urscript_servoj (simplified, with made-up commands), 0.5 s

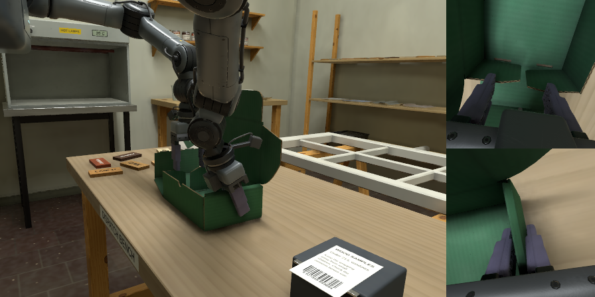R joints 78 42 -119 104 -38 -36 -42, 489 -206 41, 42 4 -91, 5 -100 -2, 19. L joints 86 10 -115 87 -64 -2 79, 458 30 86, 0 0 -100, -100 -3 0, 68. Torso joints 488. Camera 124 -830 339, 44 87 -22, 89 -45 2
right: servoj([1.3688, 0.7397, -2.0739, 1.8219, -0.6685, -0.6274, -0.7253])
right: rq_move(205)
left: servoj([1.5032, 0.1670, -2.0002, 1.5103, -1.1246, -0.0435, 1.3798])
left: rq_move(70)
set_torso([0.488])

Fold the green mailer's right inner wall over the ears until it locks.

right: servoj([1.3526, 0.7283, -2.0779, 1.8073, -0.6551, -0.6356, -0.7299])
right: rq_move(227)
left: servoj([1.4962, 0.1693, -2.0050, 1.5136, -1.1228, -0.0473, 1.3805])
